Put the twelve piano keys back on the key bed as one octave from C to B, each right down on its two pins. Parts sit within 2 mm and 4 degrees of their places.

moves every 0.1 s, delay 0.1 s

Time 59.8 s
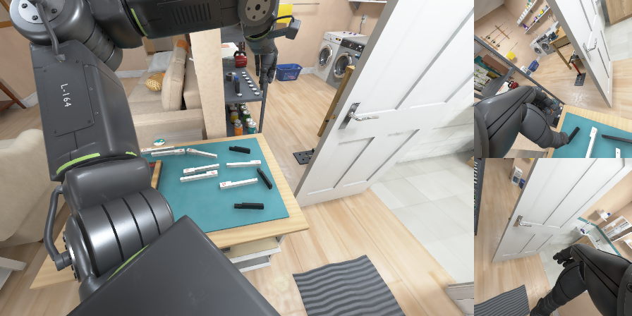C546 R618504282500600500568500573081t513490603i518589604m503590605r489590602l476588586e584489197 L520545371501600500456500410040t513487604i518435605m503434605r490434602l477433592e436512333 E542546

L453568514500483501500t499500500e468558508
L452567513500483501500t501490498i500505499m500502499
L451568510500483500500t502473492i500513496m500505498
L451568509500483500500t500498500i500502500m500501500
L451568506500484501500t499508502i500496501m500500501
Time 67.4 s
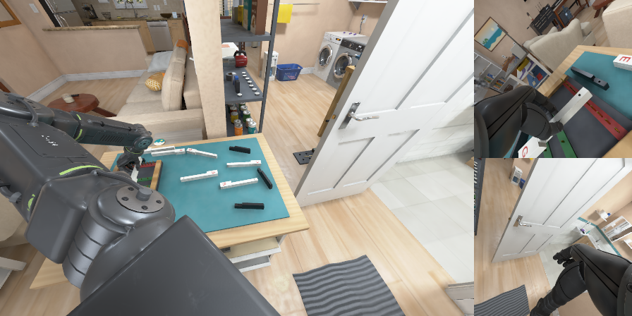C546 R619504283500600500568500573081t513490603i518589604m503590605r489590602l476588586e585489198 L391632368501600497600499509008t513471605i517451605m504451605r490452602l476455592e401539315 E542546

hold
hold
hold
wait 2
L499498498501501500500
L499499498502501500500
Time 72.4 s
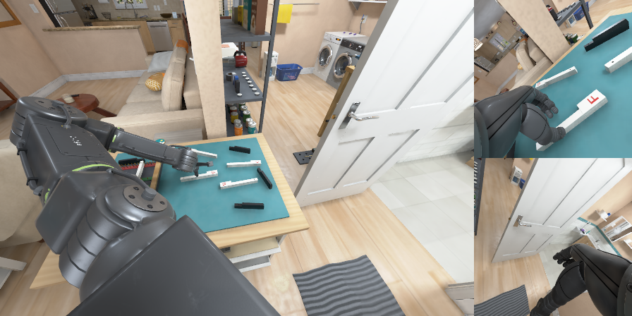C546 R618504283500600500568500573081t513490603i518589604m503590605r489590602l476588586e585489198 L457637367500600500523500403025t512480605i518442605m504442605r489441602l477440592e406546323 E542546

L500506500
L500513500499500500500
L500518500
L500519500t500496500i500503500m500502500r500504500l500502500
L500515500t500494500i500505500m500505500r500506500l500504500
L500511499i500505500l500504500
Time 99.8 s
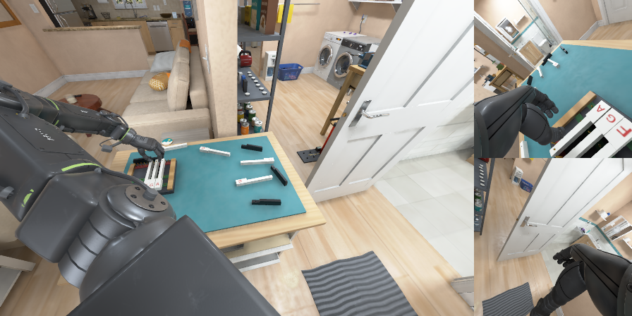C546 R619504283500600500568500573081t513490603i518589604m503590605r489590602l476588586e585489198 L416620370501600499401501489025t513479604i518442606m503441606r490442602l477440592e402532313 E542546

L504498510504497499500
L510495528510491498500
L515491552517483496500e503506508
L519485574524474494500e505507511
L517478591528464492500e507510515
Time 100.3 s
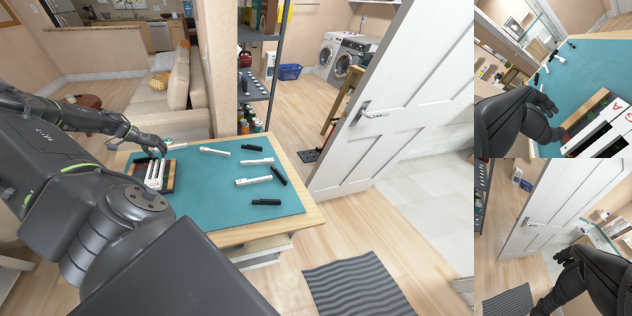C546 R619504283500600500568500573081t513490603i518589604m503590605r489590602l476588586e585489198 L419618381504599511403506478025t513479604i518442606m503441606r490442602l477440592e402534315 E542546

L510472599528455491500e508513516
L498469596525446490500e509514518
L486473585518440489500e509517517
L475484566508437488500
L471498543498438486500e509521516
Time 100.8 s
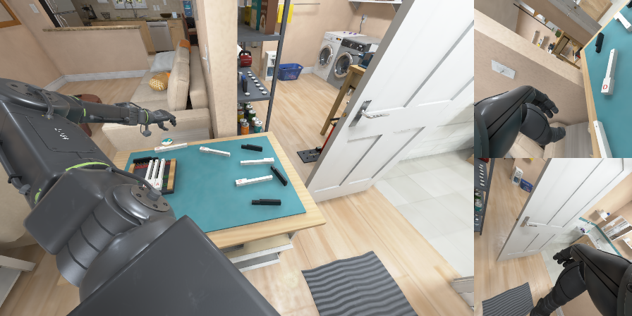C546 R619504283500600500568500573081t513490603i518589604m503590605r489590602l476588586e585489197 L422608418498590543433531433025t513479604i518442606m503441606r490441602l477440592e406538321 E542546

L473511520489441484500e508522515
L482522500481448483500e507523513
L492528486477457483500
L502528478476467484500
L507523478479477487500
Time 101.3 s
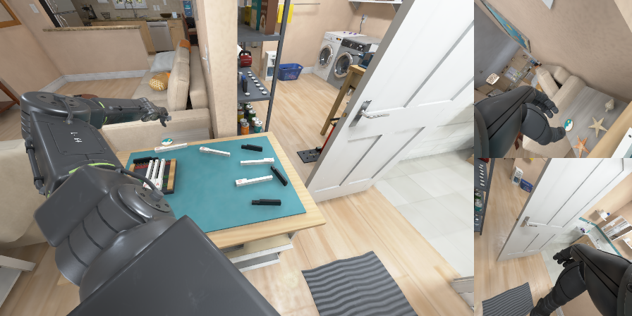C546 R619504282500600500568500573081t513490603i518589604m503590605r489590602l476588586e585489197 L412615426492598518514519403025t513479604i518442606m503441606r490441602l477440592e409547327 E542546

L508515482485486491500
L505507489492493495500
hold
L501500497
hold
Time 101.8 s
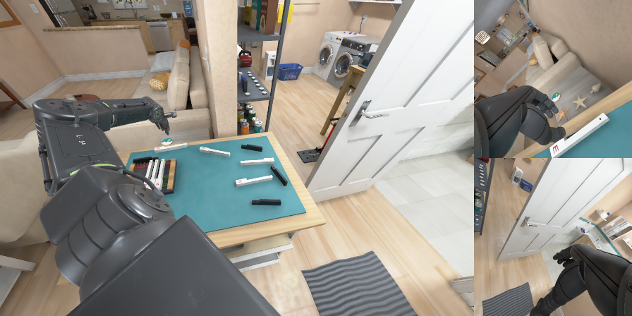C546 R619504282500600500568500573081t513490603i518589604m503590605r489590602l476588586e585489197 L415620420500600500531500405025t513479604i518442606m503441606r490441602l477440592e410549328 E542546

hold
hold
L500506498
L500515498
L500530498
L500540498
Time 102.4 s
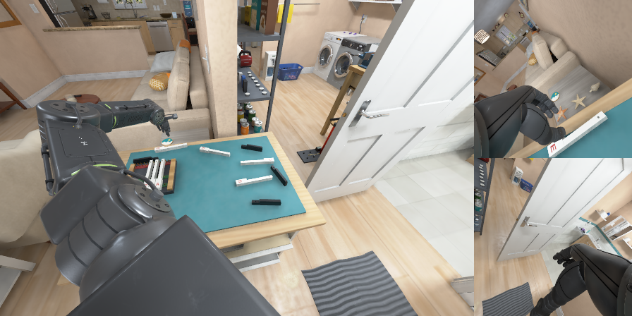C546 R619504282500600500568500573081t513490603i518589604m503590605r489590602l476588586e585489197 L415623420500600500531500405025t513479604i518442606m503441606r490441602l477440592e410550328 E542546

L500542498
L500535498
L500521498500500501500
hold
L500502498
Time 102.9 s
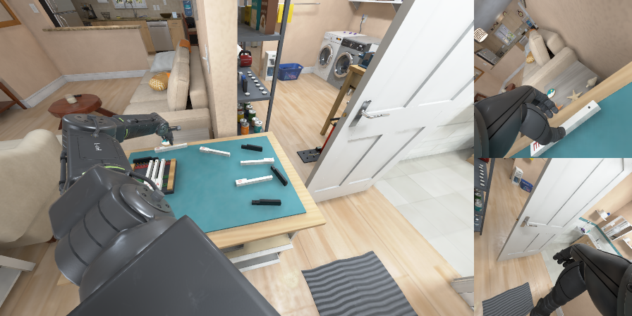C546 R619504282500600500568500573081t513490603i518589604m503590605r489590602l476588586e585489197 L415637420500600500531500405025t513479604i518442606m503441606r490441602l477440592e413559330 E542546

hold
hold
hold
L500505500
L500512500500500499500
L501517499
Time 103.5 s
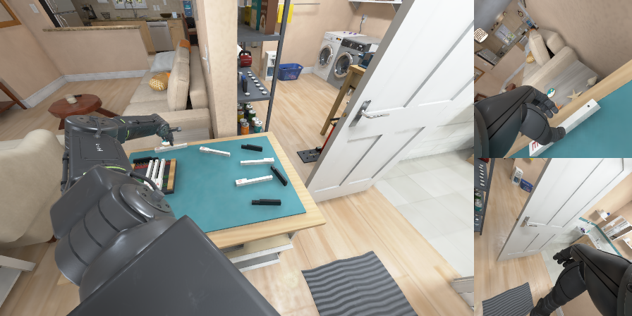C546 R619504282500600500568500573081t513490603i518589604m503590605r489590602l476588586e585489197 L415639420500600500531500405025t513479604i518442606m503441606r490441602l477440592e414561331 E542546

L501517499t500497500i500505500m500504500r500503500l500503500
L501513498t500494500i500507500m500506500r500505500l500505500
L500509499i500507500r500505500l500505500
Lt500495500i500508499m500506499r500505500l500505500
L500502499t500496500i500507499m500506499r500505500l500505500
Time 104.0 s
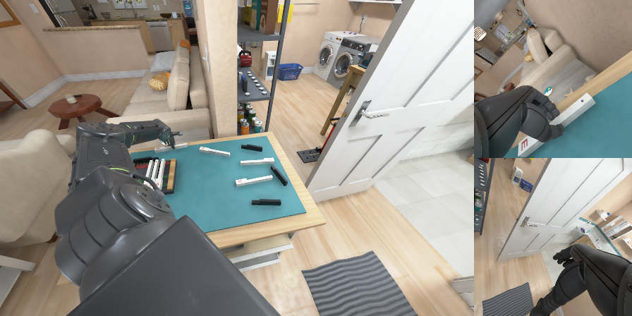C546 R619504282500600500568500573081t513490603i518589604m503590605r489590602l476588586e585489197 L415645420500600500531499405015t513475605i518448606m503447606r490446602l477444592e416565331 E542546

Lt500495500i500507500m500506500r500505500l500505500
Lt500501500i500501500m500505500r500505500l500505500
Lt500495498i500503498m500500499r500507500l500506500
Lt501488496i499506497m500501498r500502499l500505500
Lt502480493i499508496m500501498r500502499
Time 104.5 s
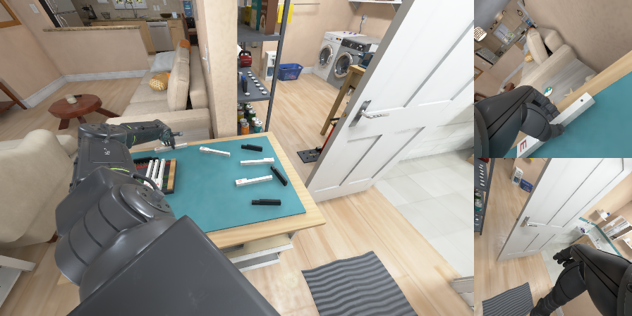C546 R619504282500600500568500573081t513490603i518589604m503590605r489590602l476588586e585489197 L415645420500600500531500405010t513474605i518452605m503451605r489452603l477453592e416566332 E542546

L500499498i499508497m500503499r500503499
Lt502483494i499509497r501503499
hold
L500494498i500511496r501504498
L500486498t501484495r500503499
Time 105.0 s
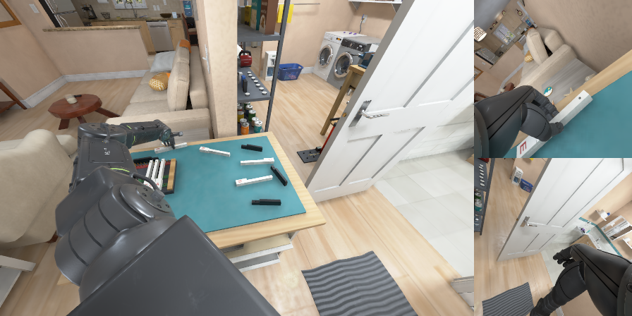C546 R619504282500600500568500573081t513490603i518589604m503590605r489590602l476588586e585489197 L415645420500600500531500405009t513472604i517451606m503451605r490452603l477455592e416565332 E542546

L500473498
L501460498
L499453494500496500500
L496456485500490500500
L491466471500479500500
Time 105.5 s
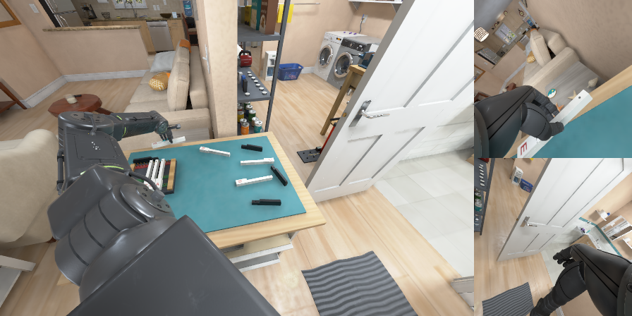C546 R619504282500600500568500573081t513490603i518589604m503590605r489590602l476588586e585489197 L415633419500600500533500406008t514472605i518451606m503451605r489452603l477455592e413557330 E542546

L486480454500466500500
L482491440500455499500
L478497429500447499500
L476498424500442499500t499484494r501503499
L475498422499440500500
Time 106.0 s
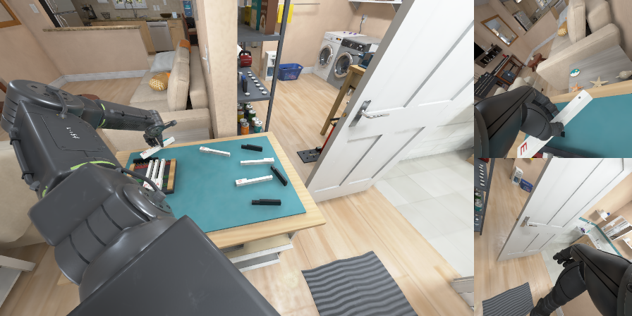C546 R619504282500600500568500573081t513490603i518589604m503590605r489590602l476588586e585489197 L408626399502600501577499436008t514472605i518451606m503451605r489452603l477455592e408539324 E542546

L476500426499443500500
L479502433498449500500
L483506447498460500500
L489510463499473500500
L494511478499484500500
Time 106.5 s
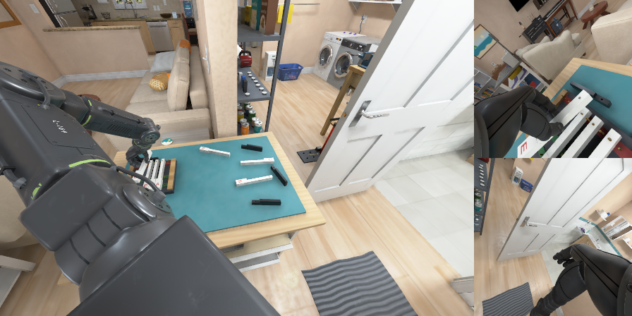C546 R619504283500600500568500573081t513490603i518589604m503590605r489590602l476588586e585489198 L399627373502600502600498502008t513472604i518451606m503451605r490452603l477455592e407530320 E542546

hold
hold
hold
hold
L500501498498500501500
L499504499497501502500
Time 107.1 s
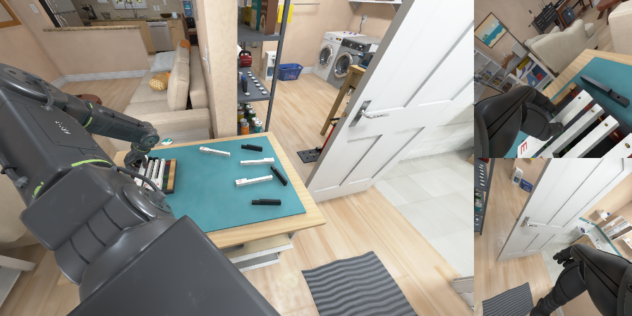C546 R619504283500600500568500573081t513490603i518589604m503590605r489590602l476588586e585489198 L398630369501600501599498512008t513472604i518451606m503451605r490452603l477455592e407531320 E542546

L499505499
L500504499498501501500
L500504499
L500504499499500500500
L500504499
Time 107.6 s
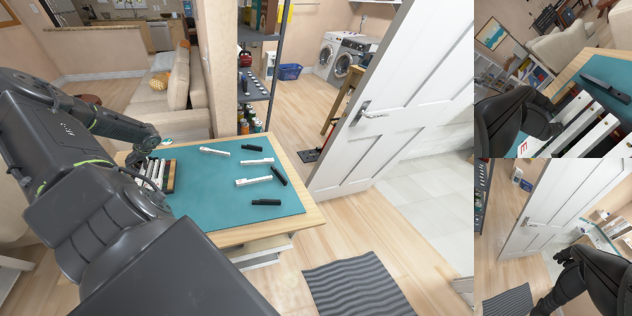C546 R619504283500600500568500573081t513490603i518589604m503590605r489590602l476588586e585489198 L397632369500600498599500511008t513472604i518451606m503451605r490452603l477455592e407534322 E542546

hold
hold
Lr500504498
hold
hold
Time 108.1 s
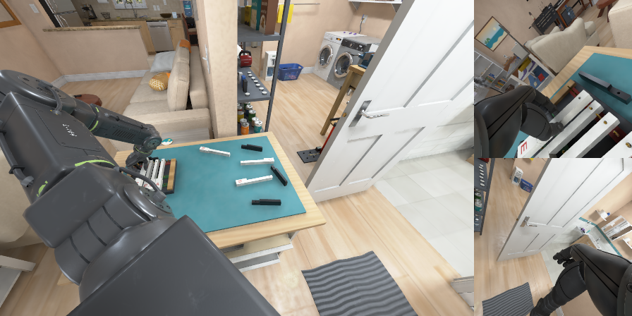C546 R619504283500600500568500573081t513490603i518589604m503590605r489590602l476588586e585489198 L397633369500600497599501511008t513472604i518452606m503451605r490452603l477455592e407535322 E542546

hold
L501498499
L501499499501499500500
L501502499
L500504499
L500506499
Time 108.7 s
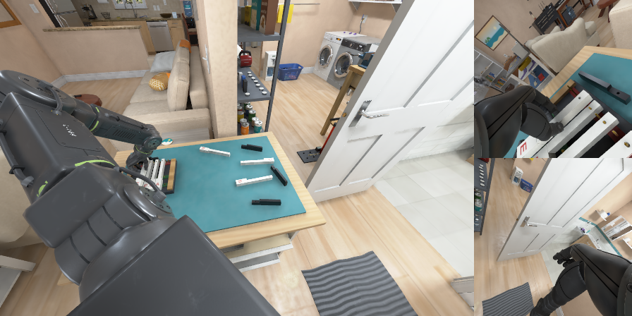C546 R619504283500600500568500573081t513490603i518589604m503590605r489590602l476588586e585489198 L398634369500600498599500512008t513472604i518452606m503451605r489452602l477455592e407535322 E542546

L500506499501500500500
L501504498502500500500
L501502498503500500500
hold
L500500498t499485495
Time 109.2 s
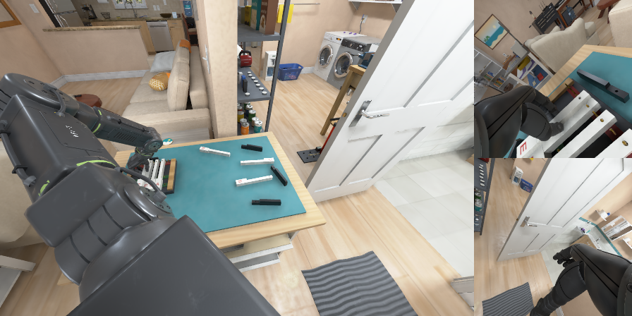C546 R619504283500600500568500573081t513490603i518589604m503590605r489590602l476588586e585489198 L398636369500600500599500512008t513472604i518451606m503451605r489452602l477455592e407536323 E542546

hold
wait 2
L499500498
L499500498500501500500
hold
hold
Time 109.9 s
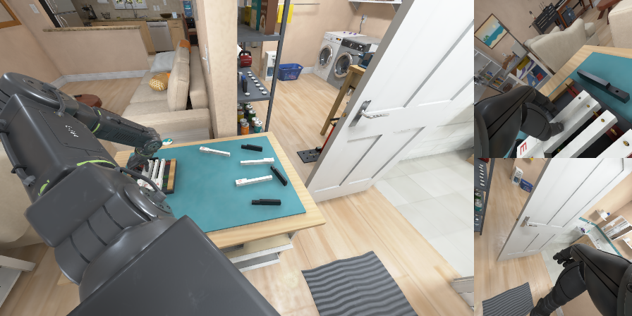C546 R619504283500600500568500573081t513490603i518589604m503590605r489590602l476588586e585489198 L398636369500600501599500512009t513472604i518452606m503451605r489452602l477455592e407536323 E542546

L500500499501500500500
hold
L500501498502500501500
L500501498503500501500
hold
hold
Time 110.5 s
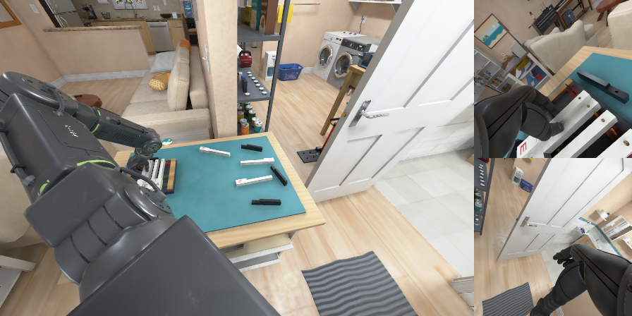C546 R619504283500600500568500573081t513490603i518589604m503590605r489590602l476588586e585489198 L398636369500600503599500512008t513472604i518452606m503451605r489452602l477455592e407535322 E542546

hold
L500499499
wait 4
Lt499491497i499506498m500502499r500502499
Lt500499500i500501500m500501500r500501500
Lt500501500i500499500m500499500r500499500l500499500
Lt500502500i500498500m500498500r500498500l500498500
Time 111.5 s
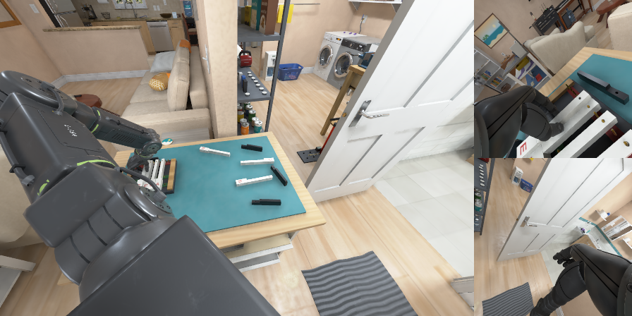C546 R619504283500600500568500573081t513490603i518589604m503590605r489590602l476588586e585489198 L398636369499600504599500512009t513473605i518451606m503451605r489452602l477455592e407535322 E542546

L500500499t500502500i500498500m500497500r500497500l500497500
Lt500502500i500498500m500497500r500497500l500497500
Lt500502500
Lt500503500
L500498499
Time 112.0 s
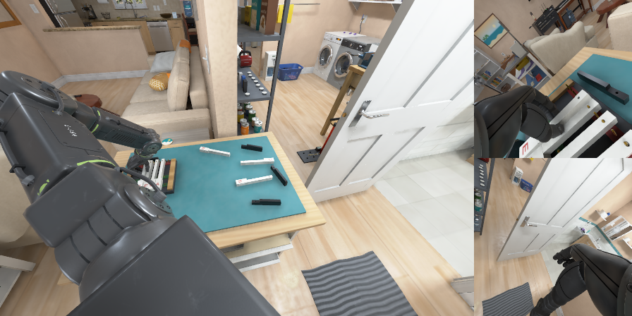C546 R619504283500600500568500573081t513490603i518589604m503590605r489590602l476588586e585489198 L398636369499600504599500512015t513475604i518448606m503448605r489449602l477451592e407535322 E542546

L500495498
L500491498
L500487498t500499500i500498500r500498500l500495500
L500485498t500498500l500494500
L500486499t500497500i500499499
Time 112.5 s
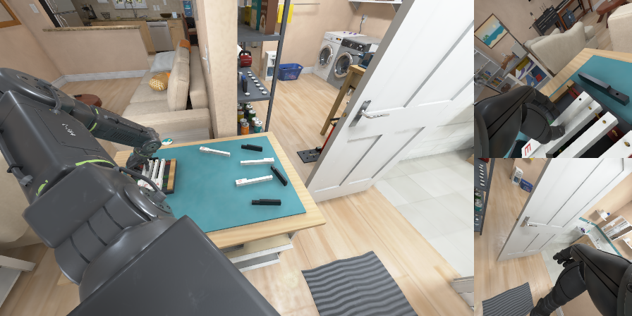C546 R619504283500600500568500573081t513490603i518589604m503590605r489590602l476588586e585489198 L398633369499600504599500512017t513477605i518447606m503447605r489448602l477449592e407533321 E542546

L500489499
hold
hold
hold
hold
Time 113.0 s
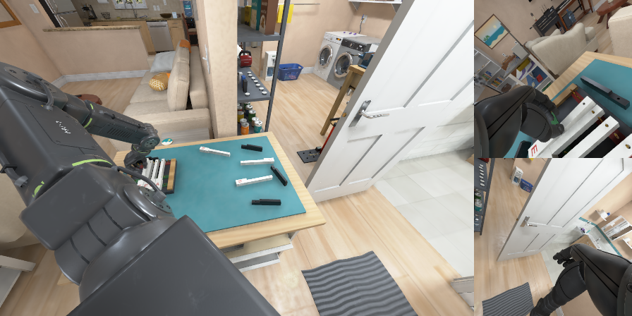C546 R619504283500600500568500573081t513490603i518589604m503590605r489590602l476588586e585489198 L398630369499600504599500512015t513474605i518447605m503447605r489446603l477445592e407531320 E542546

L496499506
L491499513
L488501519
L487503520
L491504515
L495505508
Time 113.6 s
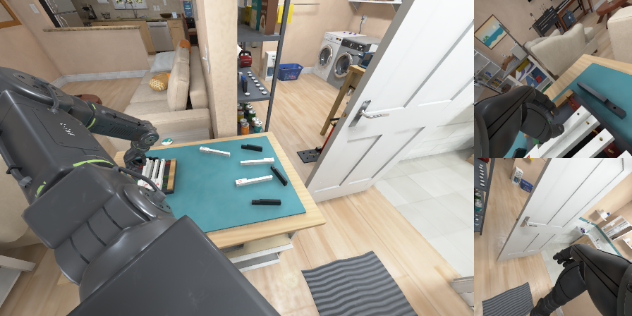C546 R619504283500600500568500573081t513490603i518589604m503590605r489590602l476588586e585489198 L395631374500600504599500512015t513474605i518447605m503447605r489446603l477445592e407534322 E542546

L498507501
L499509499
L500511498
L500511499
L500507499
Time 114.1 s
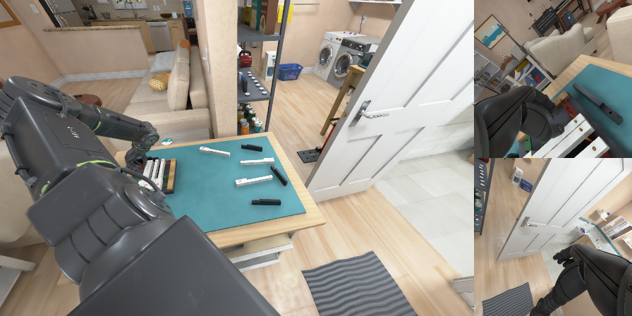C546 R619504283500600500568500573081t513490603i518589604m503590605r489590602l476588586e585489198 L393634377499600504599500512015t513474605i518447605m503447605r489446603l477445592e408538323 E542546

hold
L500495498
L500488498
L500483499
L500481499
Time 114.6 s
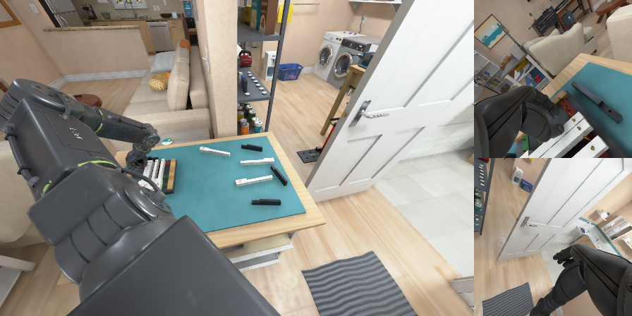C546 R619504283500600500568500573081t513490603i518589604m503590605r489590602l476588586e585489197 L393635376499600504599500512015t513474605i518447605m503447605r489446603l477445592e408538323 E542546

L501486499
hold
hold
hold
hold
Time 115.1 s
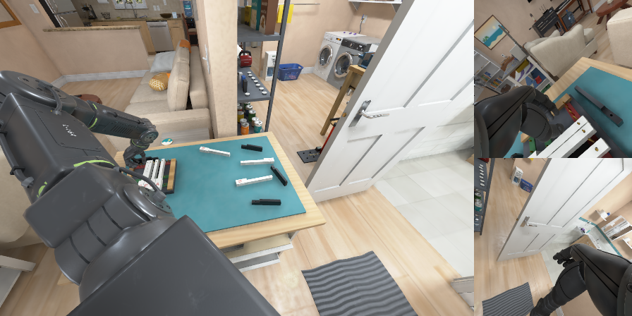C546 R619504283500600500568500573081t513490603i518589604m503590605r489590602l476588586e585489198 L393630377499600504599500512015t513474605i518447605m503447605r489446603l477445592e407535322 E542546

L505499503500505500500t500505500i499495500m500495500r500495500l500495500
L513498510500512500500
L527499522500524500500
L541499533500534500500
L554499541499543500500
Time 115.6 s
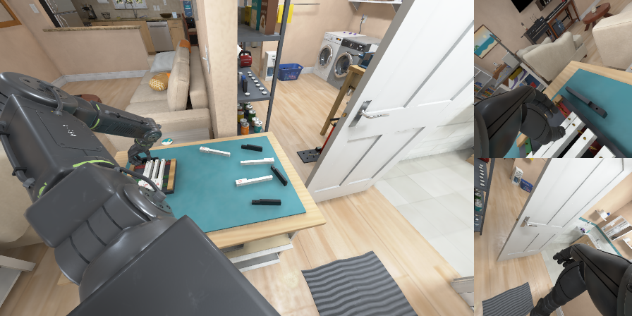C546 R619504283500600500568500573081t513490603i518589604m503590605r489590602l476588586e585489198 L401630383500600503599500490024t513479604i517442605m503442605r489442603l477440592e408537323 E542546

L564499544499549500500
L571499542500552500500
L575499539500552500500
L578499534500552500500
L580499530500551500500
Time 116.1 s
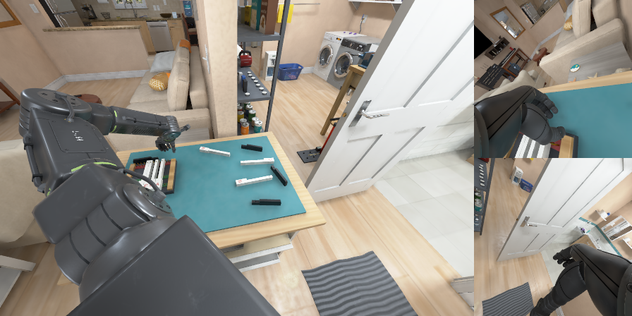C546 R619504283500600500568500573081t513490603i518589604m503590605r489590602l476588586e585489197 L426630398501600501574500432024t513479604i517442605m503442605r489441603l477440592e409543326 E542546

L582499525501551500500
L583498521501551500500
L582498515501550500500
L578499510501548500500
L566506506501541500500
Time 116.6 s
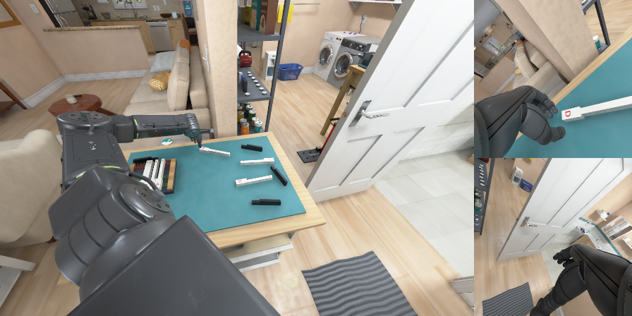C546 R618504282500600500568500573081t513490603i518589604m503590605r489590602l476588586e585489197 L459630407500600499511499401024t513479604i517442605m503442605r489441603l477440592e413557331 E542546

L551514502501531500500
L532519500501520499500
L516520499
L506515499
hold
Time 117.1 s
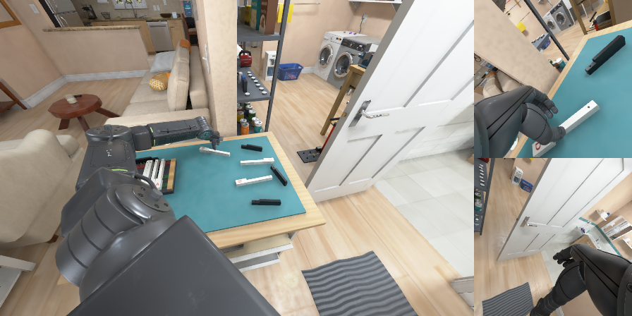C546 R618504282500600500568500573081t513490603i518589604m503590605r489590602l476588586e584489197 L476636408500600500475500403024t513479604i517442605m503442605r489441603l477440592e419568334 E542546

L501502498
hold
hold
hold
L500506500
L500512502500500501500
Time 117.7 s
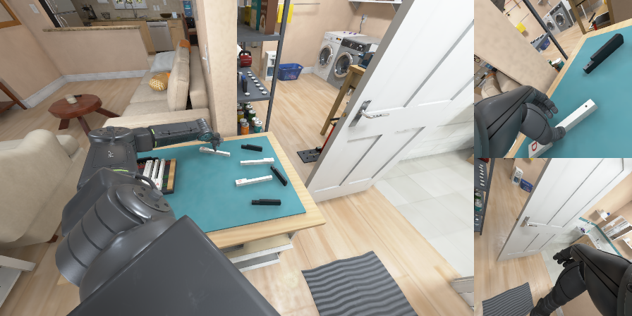C546 R618504282500600500568500573081t513490603i518589604m503590605r489590602l476588586e585489197 L476638408500600500475500403024t513479604i517442605m503442605r489441603l477440592e420570334 E542546

L500517502
L500517501t500497500i500501500m500503500r500504500l500503500
L500514499t500494500i500504500m500505500r500506500l500505500
L500510498l500505500
Lt500495500i500504500m500505500r500506500l500505500
